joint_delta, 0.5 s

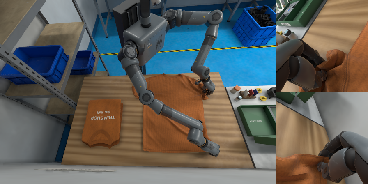R joints 55 32 -47 45 60 -30 1, 812 -247 29, 22 6 -97, 93 27 23, 0, tips 18 48 119, 25 59 125, 6 56 124, -13 53 121. L joints 87 53 -116 110 38 -54 113, 578 112 17, -5 -1 -100, -99 -16 5, 0, tips 17 -47 119, 25 -62 125, 6 -61 124, -13 -55 121. Torso joints 594. Base. Camera 565 -568 957, -38 30 -87, 73 68 -8

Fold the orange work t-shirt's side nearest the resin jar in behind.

R509491499480519503476500t505527484i498476489m500490495r500500500 L504527499530487493502500t505473484i498526489m500512495r500500500 B500500500
